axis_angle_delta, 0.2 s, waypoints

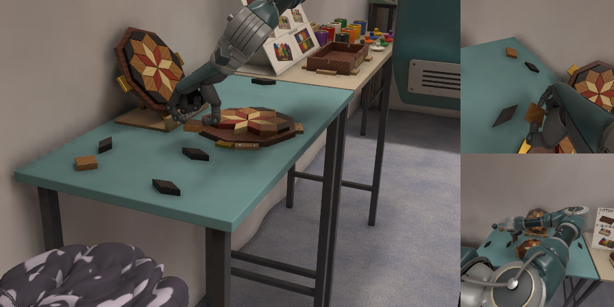R 506 1 48, -1 1 -100, 99 13 -1, 20, tips 17 22 107, 17 70 108, 7 44 64, -10 41 57, -22 41 52. Base. Camera -24 1041 479, 37 -85 -39, -92 -40 1

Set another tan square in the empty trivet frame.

position: -1.7 -4.6 -0.2; rotation: 0.01 0.01 1.00 7.5; gripper: 0.5; thumb: 0.0 0.6 -0.2; index: 0.1 -0.8 -0.3; middle: 0.0 0.1 -0.1; ring: 0.0 0.0 0.0; little: 0.0 0.0 0.0
base: 0.0 0.0 0.0
